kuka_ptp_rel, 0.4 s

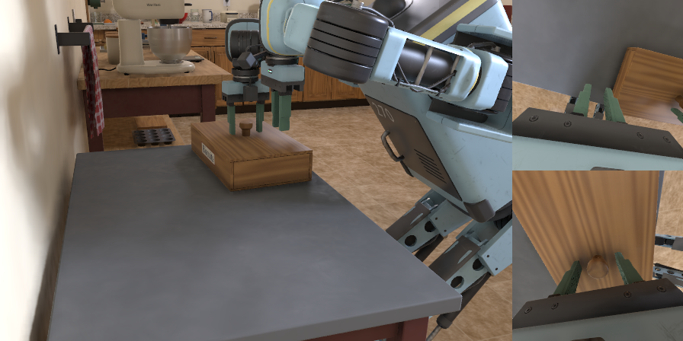R joints 130 50 -91 126 -85 90 -23, 421 -195 96, 0 1 -100, -99 -16 0, 62. L joints 139 25 -86 118 -73 93 -77, 395 56 169, 0 0 -100, 16 -99 0, 24. Torso joints 290. Base. Camera 651 1035 416, -19 -92 -33, -98 20 0

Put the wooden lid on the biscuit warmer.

R: PTP_REL {A1 5.47, A2 -0.76, A3 5.38, A4 -2.18, A5 8.37, A6 5.93, A7 -0.34}
